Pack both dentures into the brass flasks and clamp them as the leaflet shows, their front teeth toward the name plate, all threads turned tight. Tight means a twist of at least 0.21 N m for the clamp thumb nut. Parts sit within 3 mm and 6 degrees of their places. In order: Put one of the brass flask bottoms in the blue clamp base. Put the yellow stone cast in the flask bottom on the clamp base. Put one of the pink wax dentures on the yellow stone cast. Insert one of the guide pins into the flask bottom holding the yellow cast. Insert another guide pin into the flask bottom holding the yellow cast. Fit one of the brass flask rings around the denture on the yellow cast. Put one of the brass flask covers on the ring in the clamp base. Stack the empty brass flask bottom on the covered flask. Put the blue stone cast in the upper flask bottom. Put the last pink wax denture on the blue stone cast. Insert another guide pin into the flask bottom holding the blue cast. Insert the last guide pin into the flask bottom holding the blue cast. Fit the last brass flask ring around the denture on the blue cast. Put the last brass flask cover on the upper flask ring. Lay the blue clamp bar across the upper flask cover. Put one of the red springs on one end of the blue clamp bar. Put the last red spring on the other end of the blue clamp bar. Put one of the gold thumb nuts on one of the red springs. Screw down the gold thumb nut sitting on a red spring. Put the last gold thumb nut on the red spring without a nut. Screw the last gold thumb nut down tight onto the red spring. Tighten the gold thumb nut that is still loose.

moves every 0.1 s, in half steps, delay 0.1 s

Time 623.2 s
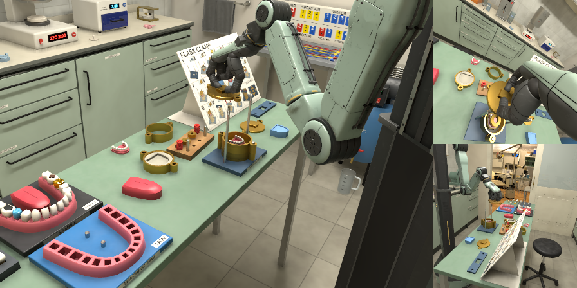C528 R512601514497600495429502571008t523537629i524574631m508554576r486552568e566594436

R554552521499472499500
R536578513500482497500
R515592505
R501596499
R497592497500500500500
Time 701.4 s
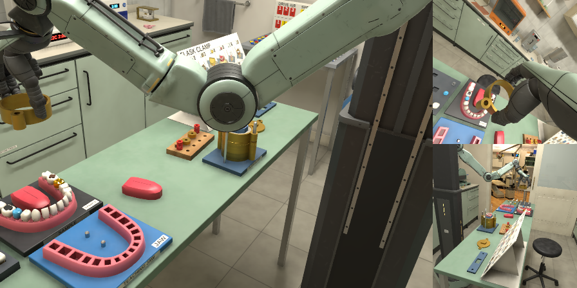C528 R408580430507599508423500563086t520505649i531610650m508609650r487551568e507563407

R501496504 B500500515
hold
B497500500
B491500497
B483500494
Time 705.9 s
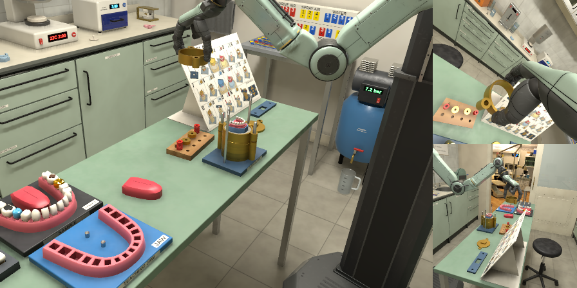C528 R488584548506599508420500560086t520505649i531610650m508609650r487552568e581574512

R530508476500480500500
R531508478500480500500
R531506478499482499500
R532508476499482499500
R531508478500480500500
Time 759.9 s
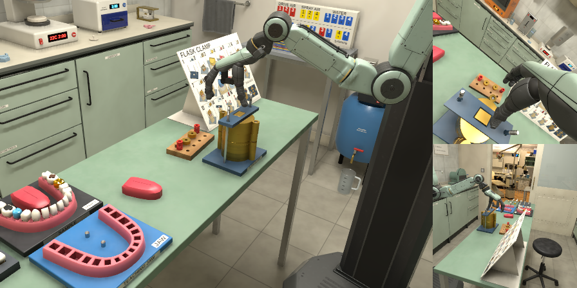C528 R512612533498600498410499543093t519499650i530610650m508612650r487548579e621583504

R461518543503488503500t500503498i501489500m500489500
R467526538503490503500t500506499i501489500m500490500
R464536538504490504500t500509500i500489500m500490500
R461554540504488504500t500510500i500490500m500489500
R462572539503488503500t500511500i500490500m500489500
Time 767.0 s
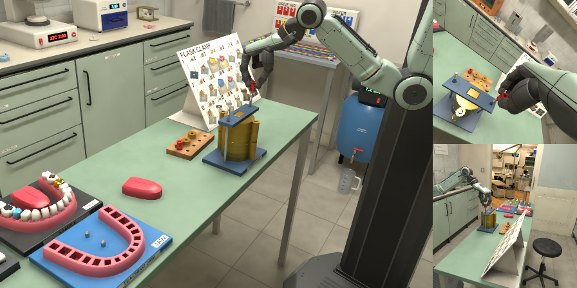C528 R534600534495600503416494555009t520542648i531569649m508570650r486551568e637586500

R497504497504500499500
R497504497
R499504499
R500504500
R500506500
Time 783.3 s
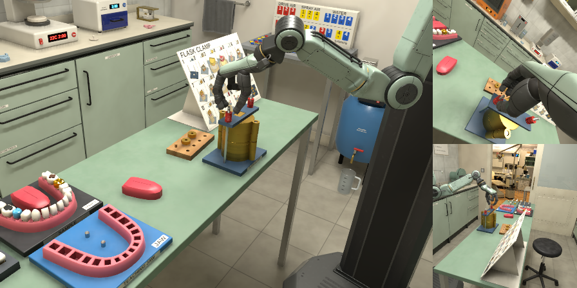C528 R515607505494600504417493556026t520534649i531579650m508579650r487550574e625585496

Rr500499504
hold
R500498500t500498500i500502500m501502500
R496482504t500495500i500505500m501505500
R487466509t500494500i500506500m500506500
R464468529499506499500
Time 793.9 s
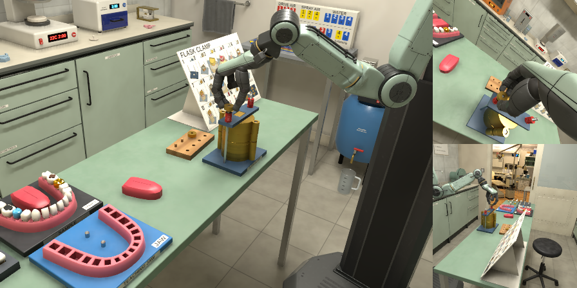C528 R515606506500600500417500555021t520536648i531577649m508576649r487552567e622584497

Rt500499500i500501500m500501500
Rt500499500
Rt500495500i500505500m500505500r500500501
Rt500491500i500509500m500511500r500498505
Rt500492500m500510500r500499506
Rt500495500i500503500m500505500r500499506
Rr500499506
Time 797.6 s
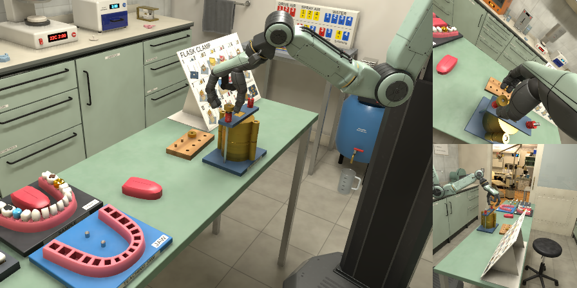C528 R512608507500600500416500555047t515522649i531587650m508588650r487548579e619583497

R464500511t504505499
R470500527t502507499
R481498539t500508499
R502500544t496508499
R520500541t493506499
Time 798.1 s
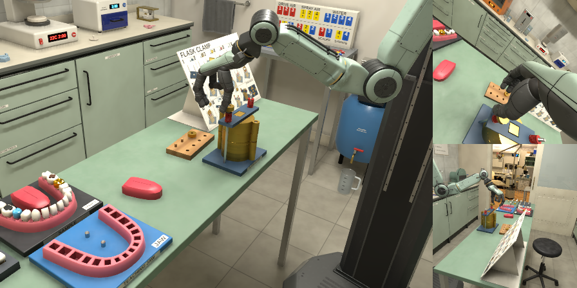C528 R503608509500600500417500555046t526522649i531587650m508588650r487548579e611581498

R537500526t491501500
R546504510t491496500
R543504488t494492501
R534504472t497490501
R516502464t500492501
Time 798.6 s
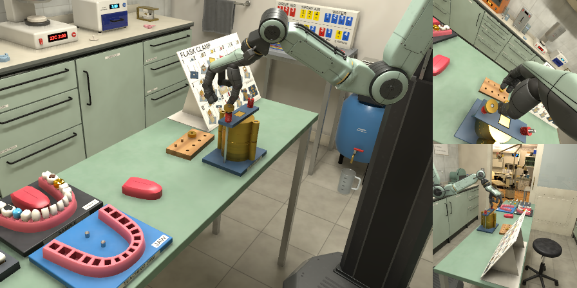C528 R511608514500600500417500555039t516530647i531587650m508588650r487548579e618583499

R498502464t502494501
R480500469t503497501
R470500479t503499501
R465500494t503502500
R464500511t503504500
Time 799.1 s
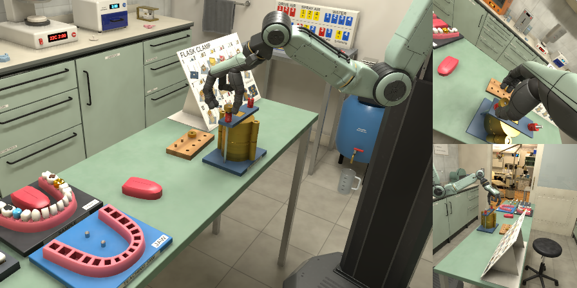C528 R509608505500600500416500555050t517519649i531587650m508588650r487548579e617583497

R470500527t502506499
R482500537t500509499
R502500544t496510499
R522500542t493507499
R538500528t490502499
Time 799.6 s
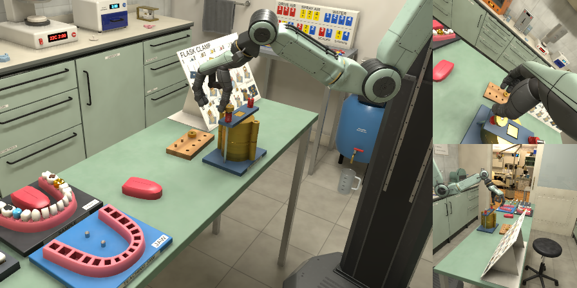C528 R503608511500600500417500555043t528526649i531587650m508588650r487548579e611581498

R548504508t491496500
R543504488t493492501
R534504472t497491501
R513502464t499493501
R498500464t502495501
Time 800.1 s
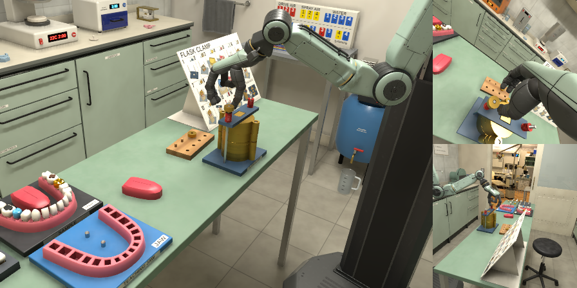C528 R513608512500600500417500555042t515527648i531587650m508588650r487548579e620583498

R482500471t503497501
R470500479t504500500
R465500494t504502500
R463500509t504505500
R470500527t503508500
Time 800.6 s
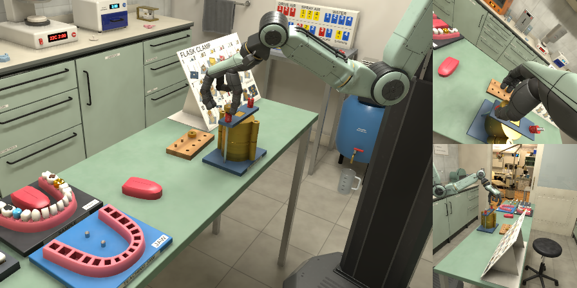C528 R509608505500600500416500555051t517518649i531587650m508588650r487548579e615582497

R482500540t500509499
R502500544t497509499
R520500541t493507499
R538502528t490502500
R546504510t491496500
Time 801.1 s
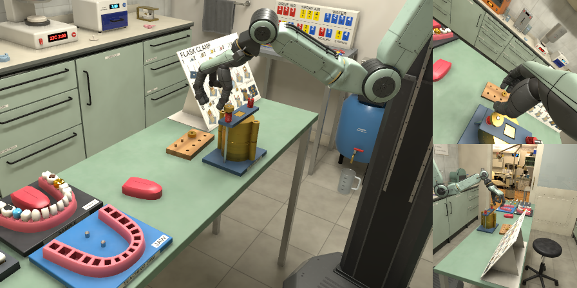C528 R504608513500600500417500555037t525532648i531587650m508588650r487548579e612581499

R543504488t493492501
R534504472t497490501
R513502464t500492501
R496500463
R482500471t503498500
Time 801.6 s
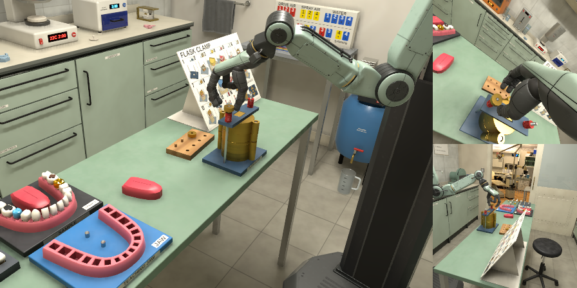C528 R513608510500600500417500555044t515524648i531587650m508588650r487548579e620584498

R471500480t504500500
R463500495t505502500
R463500509t504505500
R470500527t502507499
R482500540t500509499
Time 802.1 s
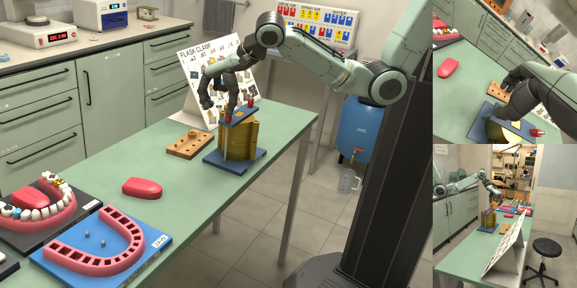C528 R506608506500600500416500555051t521518649i531587650m508588650r487548579e613582497

R502500544t497509499
R520500541t493507499
R538502528t491501500
R546504510t491496501
R543504488t493492501
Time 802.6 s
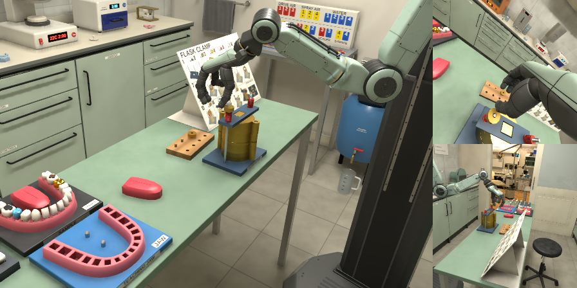C528 R506608515500600500417500555035t522534647i531587650m508588650r487548579e614582499

R533504471t497490501
R515502463t500492501
R501500465t502494501
R503500476t503497501
R508498488t503500500
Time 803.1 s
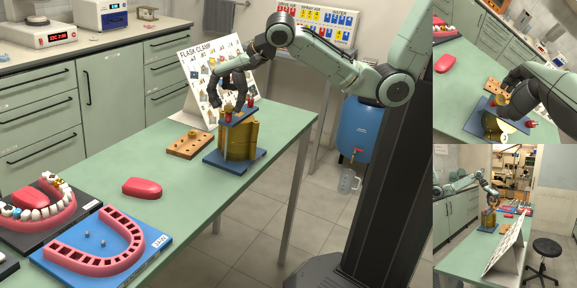C528 R513608508500600500417500555047t515522649i531587650m508588650r487548579e620584497

R507498496t503502500
Rt502503499
hold
R500500500t500501500
hold
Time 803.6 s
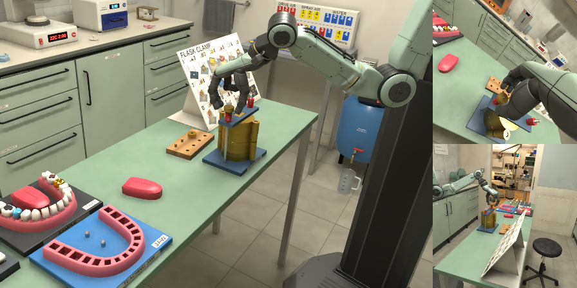C528 R514608506500600500417500555045t519524648i531587650m508588650r487548579e621584497

hold
R497500503
R490502504
R478502496
R467500490
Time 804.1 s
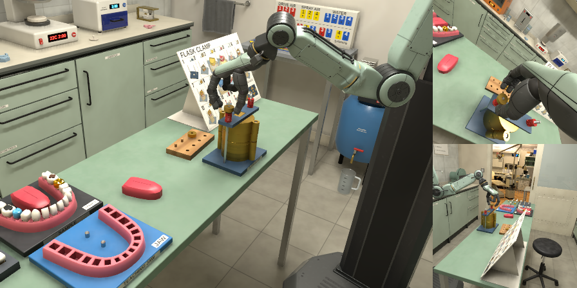C528 R513608507500600500416500555045t519524649i531587650m508588650r487548579e620584497

R462500496t501502500
R463500509t502505499
R470500527t501507499
R481500539t499508499
R500500543t495508499
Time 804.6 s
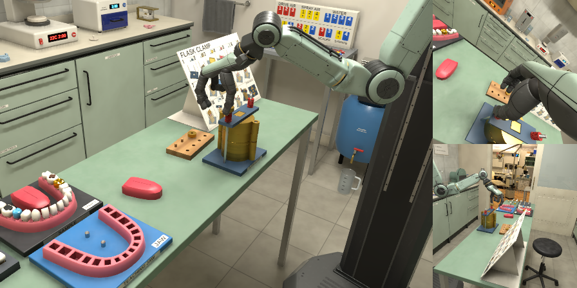C528 R504609507500600500417500555048t524521649i531587650m508588650r487548579e612581497

R520500541t492506499
R538502525t491501500
R546502507t492496500
R542502487t495492501
R531504472t498491501
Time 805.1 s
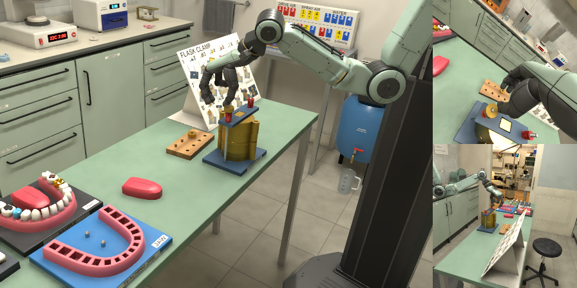C528 R509608515500600500417500555036t517533647i531587650m508588650r487548579e616583499

R513502464t502494501
R498500464t503496501
R482500471t504499501
R470500479t504501500
R463500495t504503500
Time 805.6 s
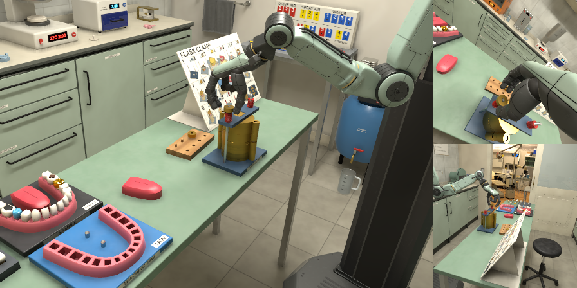C528 R511609506500600500417500555048t517521649i531587650m508588650r487548579e619583497

R463500509
R470500527t501506499
R482500540t499507499
R502500544t496507499
R520500541t493505499
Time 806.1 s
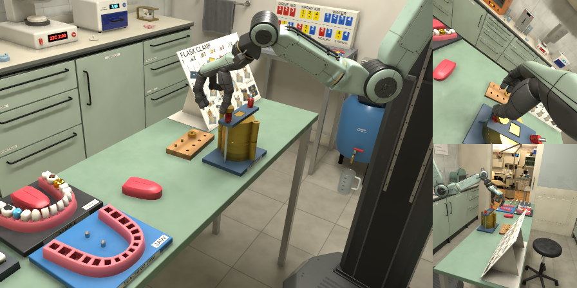C528 R503609509500600500417500555046t526523649i531587650m508588650r487548579e611581498

R538502528t491500500
R549504510t491495501
R550504490t494491501
R542502475t497490501
R522500462t501495500
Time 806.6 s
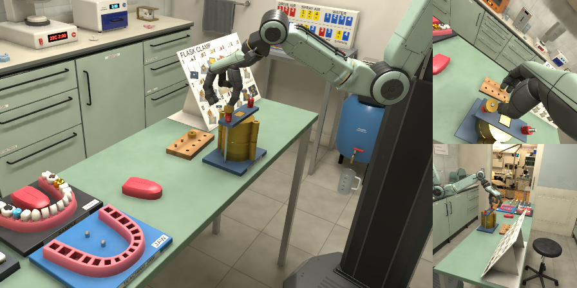C528 R511609514500600500417500555040t517528648i531587650m508588650r487548579e619583499

R501498456t503499500
R496498471
hold
hold
hold
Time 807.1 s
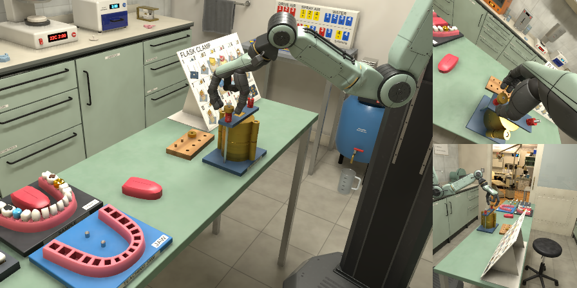C528 R514608506500600500417500555045t519524648i531587650m508588650r487548579e621584497

hold
hold
R499486499t501501500i499499500m500499500
R499472501i499500500
R495466507t501507499i499497499m500497499r500500499
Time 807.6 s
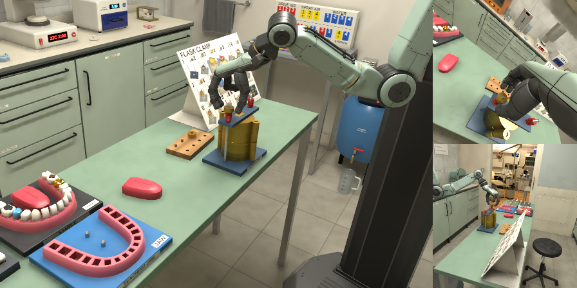C528 R514607506500600500417500555044t519524648i531587650m508588650r487548579e621584497

R489470515t500502500i500498500m500498500r500500501
R474480537500498500500t500504500m500498500r500500499
R463494555t501510499i500496500m500495499r500500497
R463504555500498500500t500498500i500501500m500501500r500500501
R471514545t499496501i500501501m500501501r500500502
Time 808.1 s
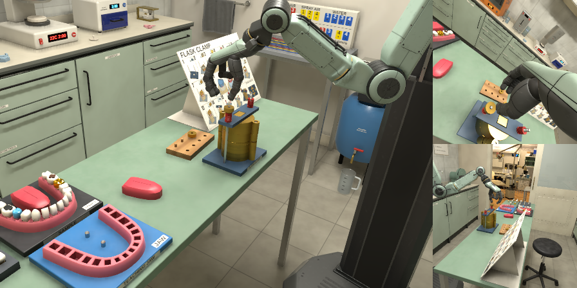C528 R509601514500600500416500554034t520531648i530584649m508584649r487548578e613582499

R480520534501498501500t499494501
R483520526
R483520523500498500500
R484520525500498500500
R483522526
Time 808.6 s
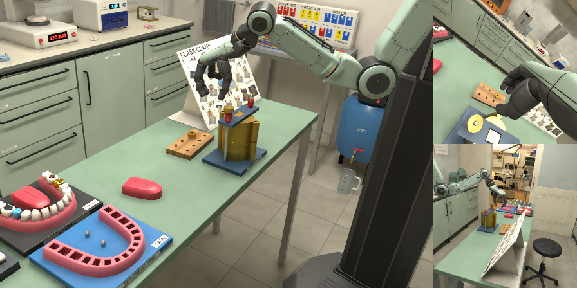C528 R503605523500600500415500553039t519527649i530585650m508585650r487548580e609580502

R484524525
R484526525
R483530526501498501500
R477544534
R471562545500498500500
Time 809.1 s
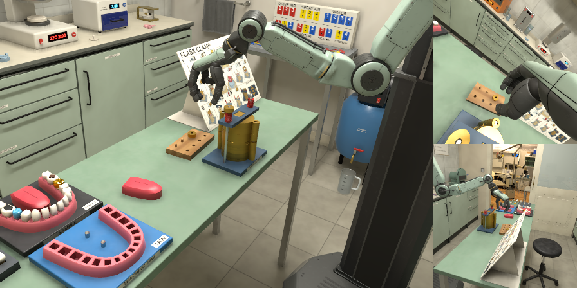C528 R497613531501600500414500551039t519527649i530585650m508585650r487548580e607579504

R468574548499498501500
R469580546500498503500
R477584534501498501500
R484578525
R492562515
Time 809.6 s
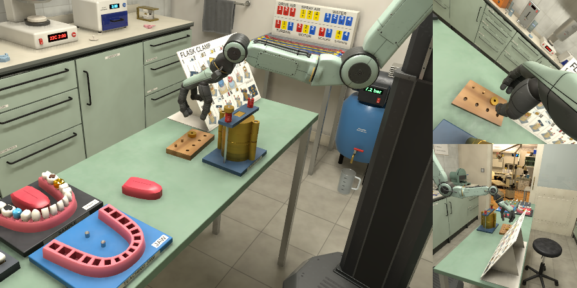C528 R489633542501600499413501550039t519527649i530585650m508585650r487548580e601576509

R495540507
R500520503
hold
hold
hold
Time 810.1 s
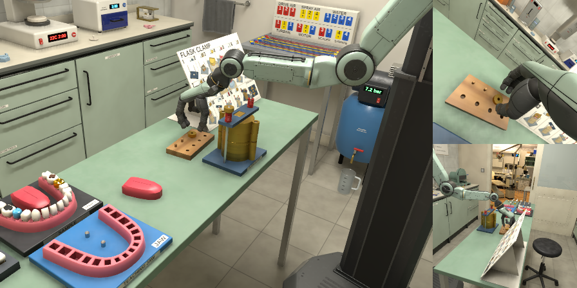C528 R488643545500600500413500550039t519527649i530585650m508585650r487548580e599575511

hold
hold
hold
R499514499
R499528499
R500530500
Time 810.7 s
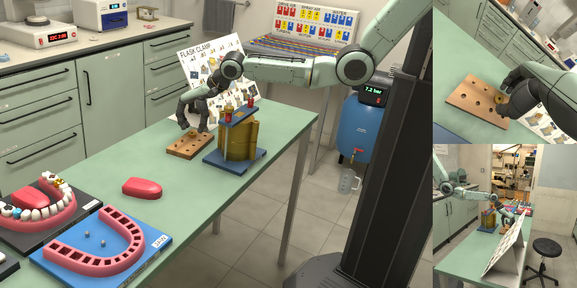C528 R488646544500600500413500550039t519527649i530585650m508585650r487548580e598575511

R499522501
R499512501
hold
hold
hold
Rt500502500i500497500m500498500
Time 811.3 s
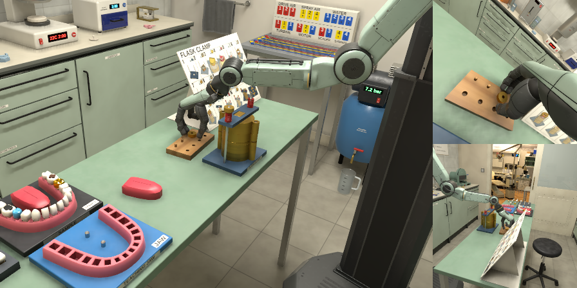C528 R488650545500600500413500550039t519527649i530585650m508585650r487548580e597574511

Rt500505500i500493500m500495500
Rt500505500m500495500
Rt500504500i500493499m500495500
Rt500504500i500493499m500495500
Rt500504500i500494500m500495500
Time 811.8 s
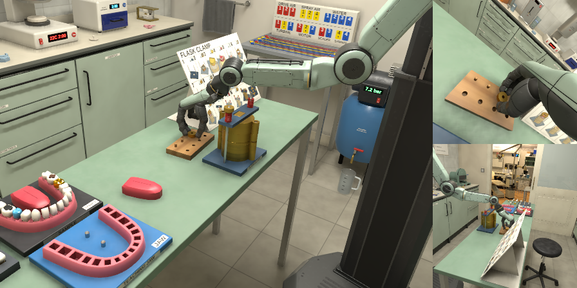C528 R488650545500600500413500550026t519532649i530577650m508579650r487548580e597574511

Rt500499500i500501500m500495500
Rm500495500
Rt501503499i500497499m500499499
Rt501511498i499493499m500498498r500500498
Rt501515497i499491498m500496498r500500496
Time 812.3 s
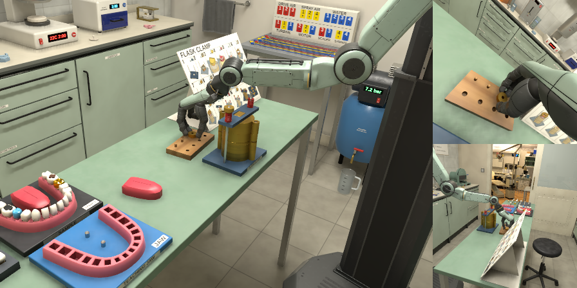C528 R488650545500600500413500550023t519532649i531575650m508574650r487548580e597574511

Rt501515497m500495498
Rt502515496i499491497m500494497r500500496
Rr500500497
Rm500494498r500500497
Rt502515496r500501497
